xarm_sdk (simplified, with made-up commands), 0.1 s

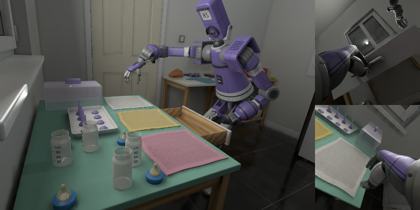R 627 -208 892, 0 0 -100, 100 1 0, 50, tips 15 14 125, 21 79 125, 4 80 125, -12 80 122. L 282 181 707, 88 1 -47, -47 -1 -88, 0, tips 14 -44 123, 17 -52 124, 4 -49 123, -12 -53 121. Base. Camera 1076 985 1142, -46 -84 -30, -89 46 7
right.set_servo_cartesian([626.6, -207.9, 892.0, -179.9, 0.1, 90.6])
right.set_gripper_position(445)
right.move_thumb(15.1, 14.2, 124.6)
right.move_index(20.8, 79.3, 125.4)
right.move_middle(4.2, 79.6, 125.3)
right.move_ring(-12.3, 80.0, 121.6)
left.set_servo_cartesian([281.6, 180.6, 707.4, -117.8, -0.1, -89.5])
left.set_gripper_position(0)
left.move_thumb(13.5, -43.7, 122.9)
left.move_index(17.0, -52.4, 124.3)
left.move_middle(3.9, -48.9, 123.1)
left.move_ring(-11.8, -52.9, 120.8)
base.move(0.0, 0.0, 0.0)

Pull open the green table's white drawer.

right.set_servo_cartesian([625.9, -208.2, 892.6, -179.9, 0.1, 90.6])
right.set_gripper_position(446)
right.move_thumb(15.1, 13.8, 124.6)
right.move_index(20.8, 80.0, 125.2)
right.move_middle(4.2, 79.8, 125.3)
right.move_ring(-12.3, 79.8, 121.6)
left.set_servo_cartesian([271.6, 179.8, 708.4, -117.9, 0.0, -89.4])
left.move_thumb(17.5, -69.7, 109.9)
left.move_index(19.5, -37.5, 117.8)
left.move_middle(4.2, -45.2, 120.6)
left.move_ring(-11.3, -50.0, 119.6)
base.move(0.2, 0.1, 0.0)
